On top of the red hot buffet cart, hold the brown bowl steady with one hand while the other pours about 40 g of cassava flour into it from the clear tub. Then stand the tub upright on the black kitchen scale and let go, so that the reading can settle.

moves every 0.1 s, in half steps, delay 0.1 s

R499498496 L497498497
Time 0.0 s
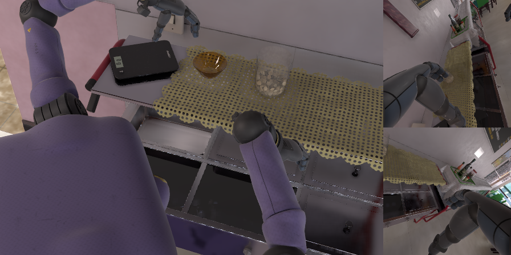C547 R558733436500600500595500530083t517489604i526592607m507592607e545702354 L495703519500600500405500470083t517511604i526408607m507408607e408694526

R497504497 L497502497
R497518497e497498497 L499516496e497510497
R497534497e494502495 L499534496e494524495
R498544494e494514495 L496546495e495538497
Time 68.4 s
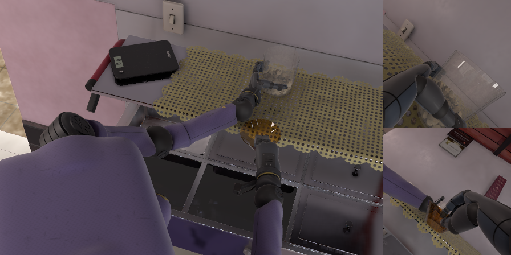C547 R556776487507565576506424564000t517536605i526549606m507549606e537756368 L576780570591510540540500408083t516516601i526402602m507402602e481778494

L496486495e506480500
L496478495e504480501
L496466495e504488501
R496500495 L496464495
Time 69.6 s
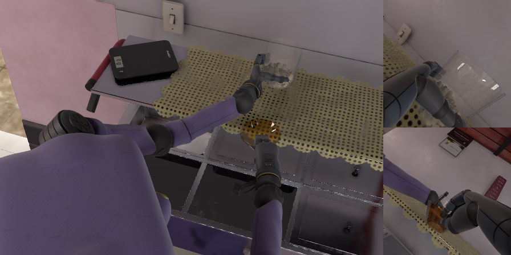C547 R556776487507565576506424564000t517536605i526549606m507549606e536755368 L576772570591510540540500408083t516516601i526402602m507402602e481776494

L496492495499504502500
L493490492497510503500
L490486488497516503500
L488482487495522506500
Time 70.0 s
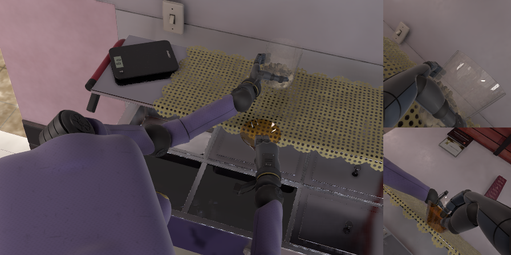C547 R556776487507565576506424564000t517536605i526549606m507549606e536755368 L576772570593512535536499407083t517516601i526402602m507402602e480777495

L487478485494528508500
L486476481492532509500
L486476479492534509500
L486478479492536509500
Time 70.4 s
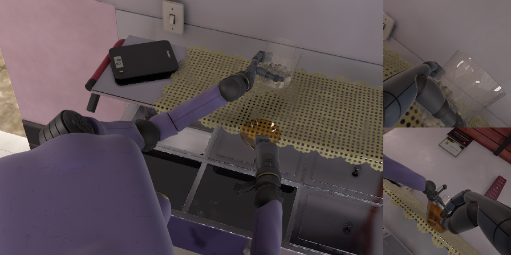C547 R556776487507565576506424564000t517536605i526549606m507549606e536755368 L574768566597519514515496401083t517516601i526402602m507402602e471779501

L485480477490536509500
L484480475490534509500
L484480473490534509500
L483480472492534509500e462452549
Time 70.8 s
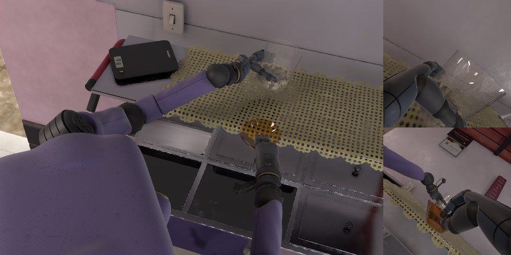C547 R556776487507565576506424564000t517536605i526549606m507549606e536755368 L571766561596526488490490401083t517516601i526402602m507402602e461774513

L484482473504532507500
L484484475516530504500
L486486475521528502500
L486488475523528501500
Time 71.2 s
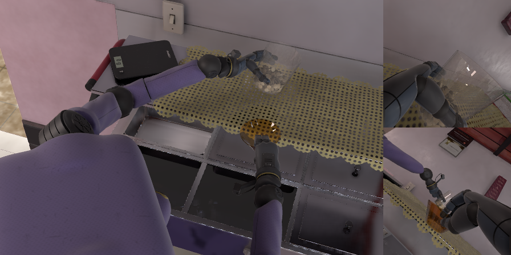C547 R556776487507565576506424564000t517536605i526549606m507549606e536755368 L568763556589532468468494405083t517516601i526402602m507402602e452766521

L486488473525528501500t501488504m500505502
L486488473525526501500
L486490473525526501500
Rt504518492i500489496 L485490471525526501500
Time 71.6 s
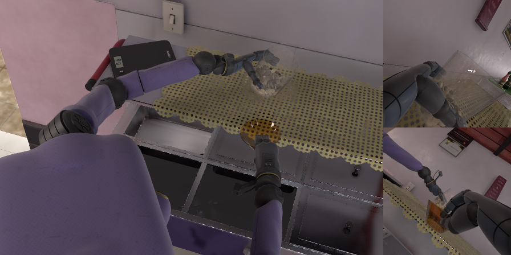C547 R556776487507564576506424564000t517536605i526549606m507549606e536755368 L565762551581540458450511414083t517516601i526402602m507402602e447761525

L485488471525528501500
L485490469525528501500
L485490469525528501500
L485490469525528501500
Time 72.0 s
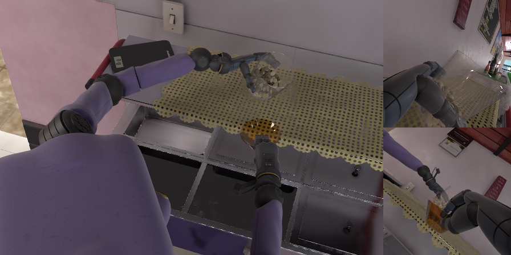C547 R556776487507564576506424564000t517536605i526549606m507549606e536755368 L563761546573548452436524427083t517516601i526402602m507402602e445759526

L486490473525528501500
L488492474525526501500
L490492474525526501500
L488490474525526501500
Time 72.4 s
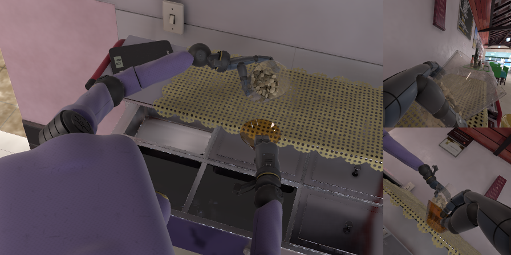C547 R556776487507565576506424564000t517536605i526549606m507549606e536755368 L560761540562559448422536449083t517517601i526402602m507402602e446759526

L486490473527526500500
L485488471527522500500
L486488467531514499500
L487488464535504498500t500487504
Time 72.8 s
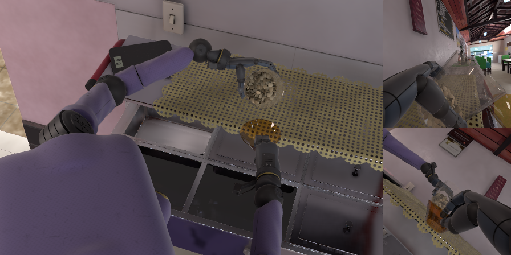C547 R556776487507565576506424564000t517536605i526549606m507549606e536755368 L557760535553569451415544471083t517517601i526402603m507402603e447759526

L490486465537500497500
L493486469537500497500
L496488472537500497500
L498490473537500497500e492482507
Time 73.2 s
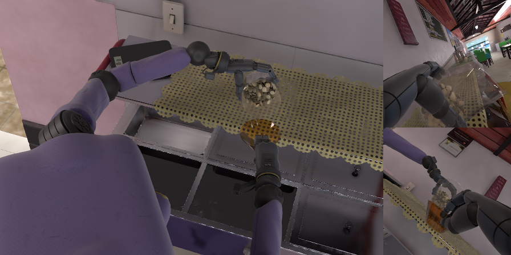C547 R556776487507564576506424564000t517536605i526549606m507549606e536755368 L555758529554579470416552485083t517516601i526402603m507402603e442756528

L496490474530500497500
L495488476526500496500
L496490480518500499500
L496492487513500500500
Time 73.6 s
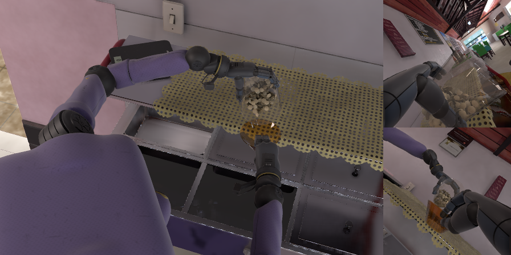C547 R556776487507564576506424564000t517536605i526549606m507549606e536755368 L555757525555582488417555497083t517516601i526402603m507402603e440753529

hold
hold
hold
Lt500482505i500514504m500507503
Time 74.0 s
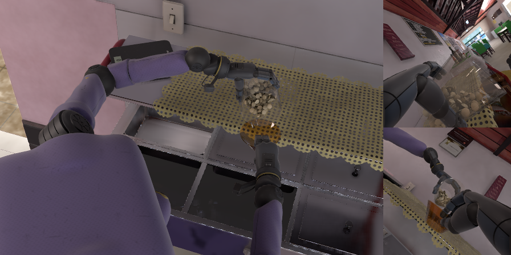C547 R556776487507565576506424564000t517536605i526549606m507549606e536755368 L555757525555583491417555499083t517516601i526402603m507402603e440752529

hold
L498498494
Lt500481505i500515503m500508502
hold
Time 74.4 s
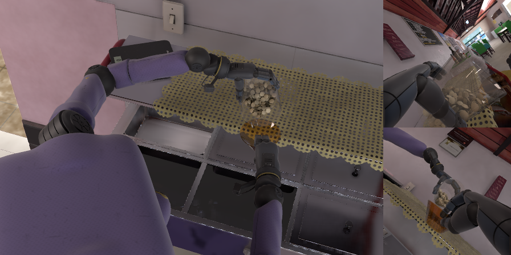C547 R556776487507564576506424564000t517536605i526549606m507549606e536755368 L555757525555583491417555499083t517516601i526403604m507403604e440753529

hold
hold
hold
hold
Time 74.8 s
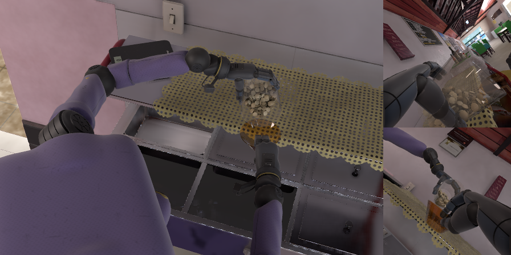C547 R556776487507565576506424564000t517536605i526549606m507549606e536755368 L555757524555583491417555499083t516516601i526403604m507403604e440753529

L505484488512500499500
L508474479524500497500
L505474476529500498500
L500480477529500498500
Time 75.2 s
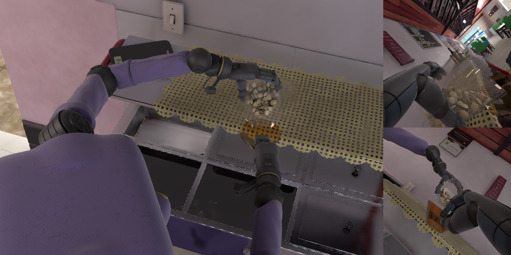C547 R556776487507565576506424564000t517536605i526549606m507549606e536755368 L557754522556583500417556505083t516516601i526403604m507403604e441753529

L496484478529500498500
L494486479524500497500
L496494493506500500500
L500502506488500501500
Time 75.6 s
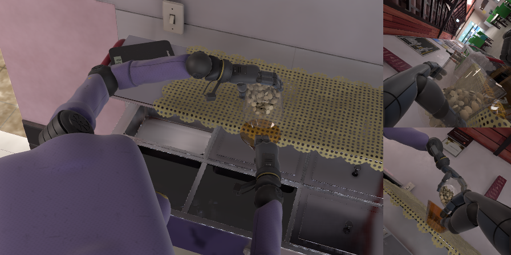C547 R556776487507565576506424564000t517536605i526549606m507549606e536755368 L556752519557581515418556515083t516516601i526403604m507403604e442752529

L500504513477500500500
L499504511475500501500
L498500507484500501500
hold
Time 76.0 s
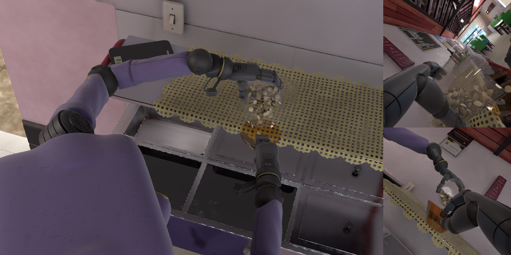C547 R556776487507565576506424564000t517536605i526549606m507549606e536755368 L557754522556583502417556506083t516516601i526403604m507403604e442752529

hold
hold
hold
hold
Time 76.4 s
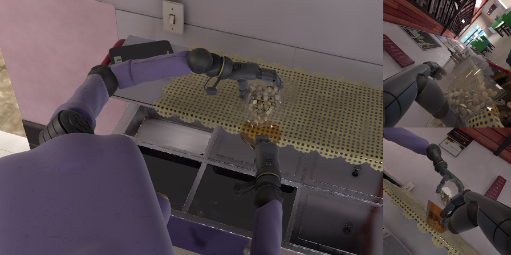C547 R556776487507564576506424564000t517536605i526549606m507549606e536755368 L557754522556583501417556505083t516516601i526403604m507403604e442752529

hold
hold
hold
hold
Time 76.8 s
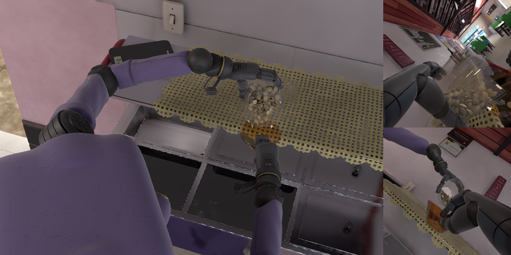C547 R556776487507565576506424564000t517536605i526549606m507549606e536755368 L557754522556583501417556505083t516516601i526403604m507403604e442752529

L496490487515500500500
L496486478529500498500
L496482472532500497500
L496484474529500498500
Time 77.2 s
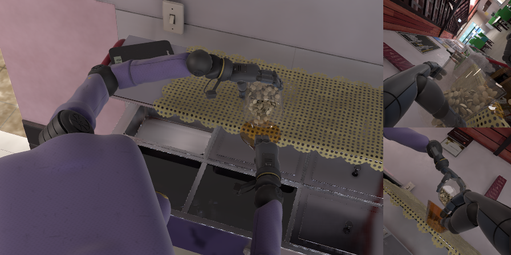C547 R556776487507565576506424564000t517536605i526549606m507549606e536755368 L557753520557581512418556513083t516516601i526403604m507403604e442752529

L497492488510500499500
L497502505488500501500
L498506515475500501500
L498504515475500501500
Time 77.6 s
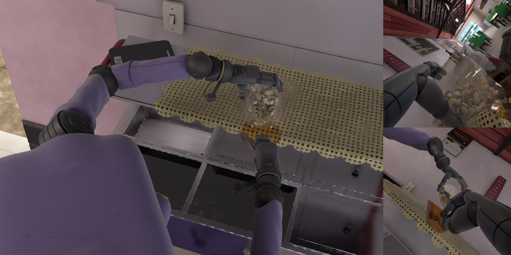C547 R556776487507564576506424564000t517536605i526549606m507549606e536755368 L557752520557581513418555513083t516516601i526403604m507403604e443752529

L498502507485500500500
hold
hold
hold
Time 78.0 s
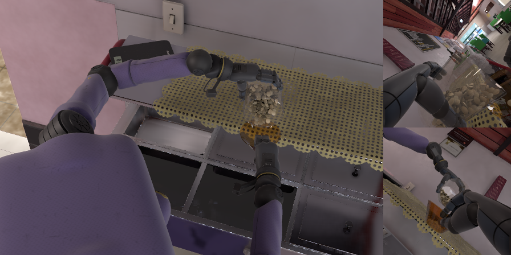C547 R556776487507565576506424564000t517536605i526549606m507549606e536755368 L557754521557582506418556508083t516516601i526403604m507403604e442752529

hold
hold
hold
hold
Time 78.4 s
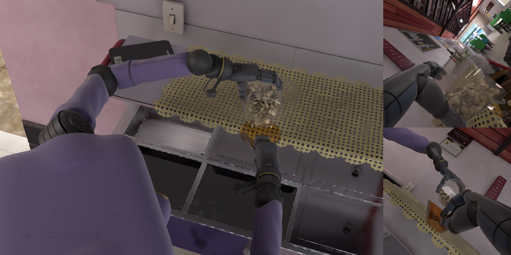C547 R556776487507565576506424564000t517536605i526549606m507549606e536755368 L557754521557582506418556508083t516516601i526403604m507403604e442752529

hold
hold
L496490487513500500500
L496486478527500498500
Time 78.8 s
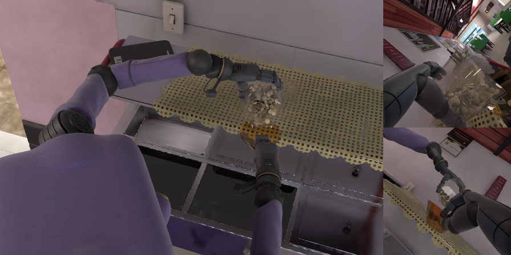C547 R556776487507565576506424564000t517536605i526549606m507549606e536755368 L557754521556582507418556509083t516516601i526403604m507403604e442752529

L496482472532500497500
L496484474529500498500
L499492488508500500500
L500502506485500500500
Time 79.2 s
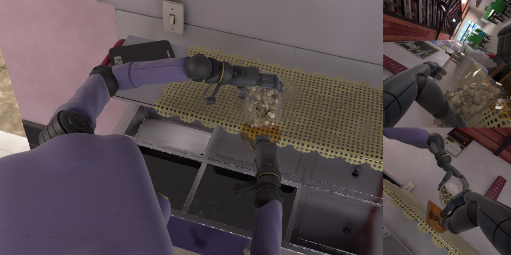C547 R556776487507564576506424564000t517536605i526549606m507549606e536755368 L556751518558579522418554519083t516516601i526403604m507403604e443752529

L499506517475500501500
L496504516475500501500
L498500507
L498496499496500501500
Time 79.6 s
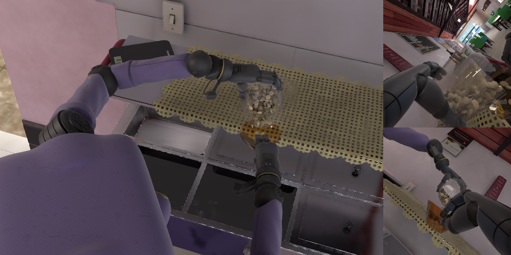C547 R556776488507565576506424564000t517536605i526549606m507549606e536755368 L557753521557582510418556511083t516516601i526403604m507403604e442752529

hold
hold
hold
hold
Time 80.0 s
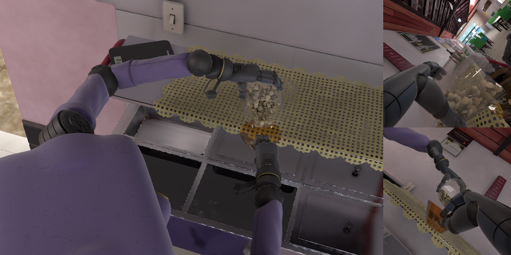C547 R556776487507564576506424564000t517536605i526549606m507549606e536755368 L557753521556582510417555511083t516516601i526403604m507403604e442752529

hold
hold
hold
hold
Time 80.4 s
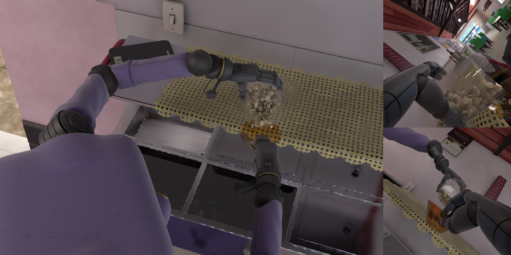C547 R556776487507565576506424564000t517536605i526549606m507549606e536755368 L557753521556582510417555511083t516516601i526403604m507403604e442752529

L496492487512500499500
L496488478524500497500
L496484472530500497500
L496484474529500498500
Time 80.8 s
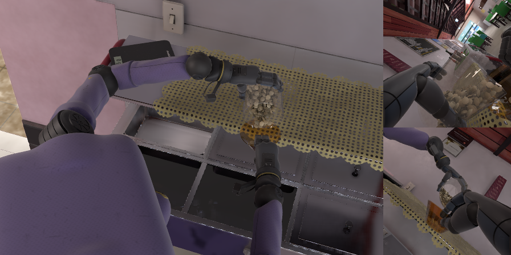C547 R556776487507565576506424564000t517536605i526549606m507549606e536755368 L556752519557580519418555517083t516516601i526403604m507403604e442752529

L499492490508500500500
L498502507488500501500
L499504517475500501500
L498504515475500501500
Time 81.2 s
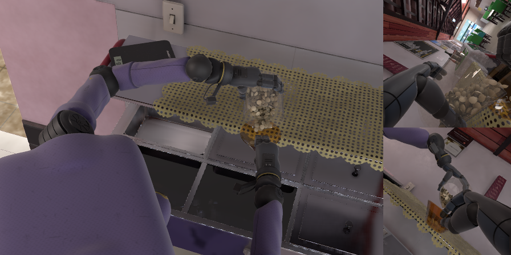C547 R556776487507565576506424564000t517536605i526549606m507549606e536755368 L556752518557580520418554518083t516516601i526403604m507403604e443753529

L498500507485500500500
hold
hold
hold
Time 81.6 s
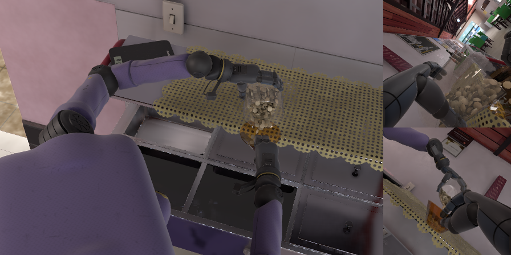C547 R556776487507565576506424564000t517536605i526549606m507549606e536755368 L557752520557581513418556513083t516516601i526403604m507403604e442752529

L497496497
hold
hold
hold
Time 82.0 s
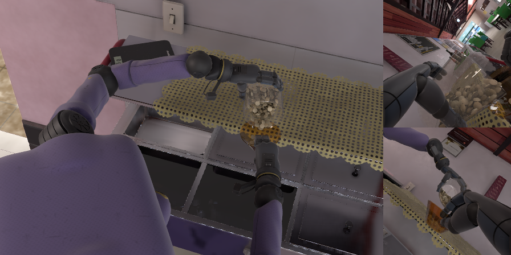C547 R556776487507565576506424564000t517536605i526549606m507549606e536755368 L557753520557581513418556513083t516516601i526403604m507403604e442752529

hold
L496490487512500499500
L496486478525500499500
L496484472529500498500
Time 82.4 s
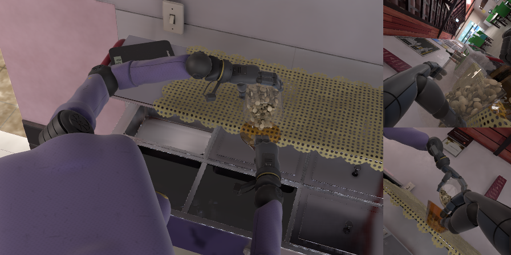C547 R556776487507565576506424564000t517536605i526549606m507549606e536755368 L556752520557581515418555515083t516516601i526403604m507403604e442752529

L496486474527500498500
L497494490508500500500
L498500509487500500500
L499506517475500501500
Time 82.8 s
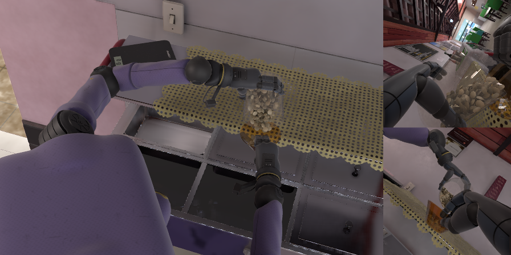C547 R556776487507564576506424564000t517536605i526549606m507549606e536755368 L556751516558577526418553522083t516516601i526403604m507403604e444753528

L498506515475500501500
L498500507484500501500
hold
hold
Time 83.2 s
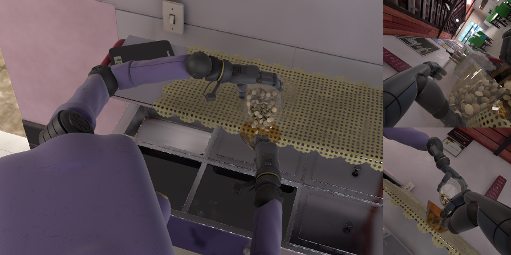C547 R556776488507565576506424564000t517536605i526549606m507549606e536755368 L556752520557581515418555514083t516516601i526403604m507403604e442752529

hold
hold
hold
hold
